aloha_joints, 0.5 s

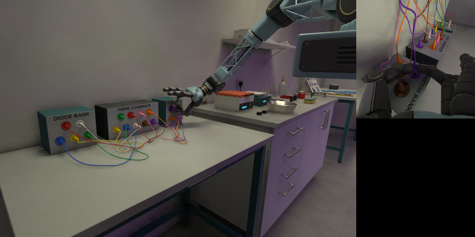R joints 53 76 35 84 -140 -44 34, 810 -156 107, 43 76 -48, 6 51 86, 4, tips 0 -16 159, 30 112 167, 0 11 161, -30 113 166. Torso joints 708. Camera 68 702 330, 62 -74 -24, -76 -65 2
[0.922, 1.332, 0.603, 1.459, -2.451, -0.767, 0.601, 0.03, 0.000, -0.016, 0.159, 0.030, 0.112, 0.167, 0.000, 0.011, 0.161, -0.030, 0.113, 0.166, 0.708]

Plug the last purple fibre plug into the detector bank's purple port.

[0.911, 1.336, 0.599, 1.441, -2.453, -0.776, 0.608, 0.00, 0.000, 0.007, 0.143, 0.030, 0.096, 0.175, 0.000, -0.023, 0.134, -0.030, 0.099, 0.174, 0.708]
